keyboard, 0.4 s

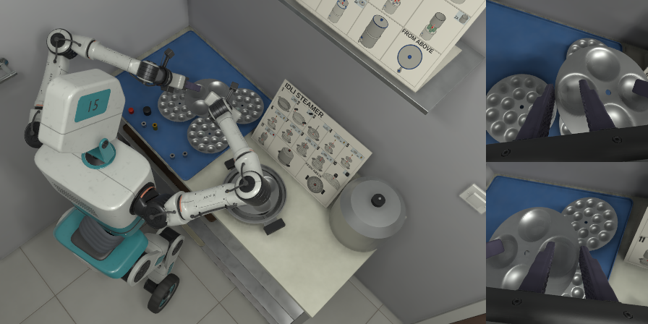R 19 1358 955, 7 77 63, 81 32 -49, 39. L -109 1360 1033, 51 77 37, 82 -32 -47, 39. Base. Camera 2394, 5 88 46, 100 -6 0

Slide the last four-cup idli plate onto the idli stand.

R> a8 r39 s79 e6 x1 L> a1 r39 s68 e6 x1
